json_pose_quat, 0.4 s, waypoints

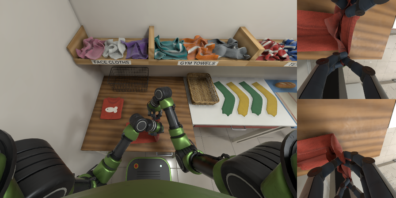R 426 -60 943, -17 -21 -96, -2 -98 22, 0, tips 0 -15 143, 12 0 145, -12 -3 145. L 315 -59 944, 5 -18 -98, -2 -98 18, 0, tips 0 -3 142, 12 -6 147, -12 -15 144. Base. Head 0 57. Camera 102 0 1680, 54 0 -84, 0 -100 0
{"right": {"position": [0.426, -0.060, 0.943], "rotation": [0.110, 0.990, -0.018, -0.085], "gripper": 0.000, "thumb": [0.000, -0.015, 0.143], "index": [0.012, 0.000, 0.145], "middle": [-0.012, -0.003, 0.145]}, "left": {"position": [0.315, -0.059, 0.944], "rotation": [0.089, 0.996, -0.006, 0.026], "gripper": 0.000, "thumb": [0.000, -0.003, 0.142], "index": [0.012, -0.006, 0.147], "middle": [-0.012, -0.015, 0.144]}, "base": [0.000, 0.000, 0.000], "head": [0.000, 0.999]}

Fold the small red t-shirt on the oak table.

{"right": {"position": [0.426, -0.005, 0.947], "rotation": [0.130, 0.987, -0.023, -0.091], "thumb": [0.000, 0.011, 0.130], "index": [0.012, -0.019, 0.133], "middle": [-0.012, -0.024, 0.132]}, "left": {"position": [0.315, -0.001, 0.947], "rotation": [0.105, 0.994, -0.007, 0.021], "thumb": [0.000, -0.027, 0.125], "index": [0.012, 0.019, 0.133], "middle": [-0.012, 0.000, 0.138]}, "head": [0.000, 0.998]}
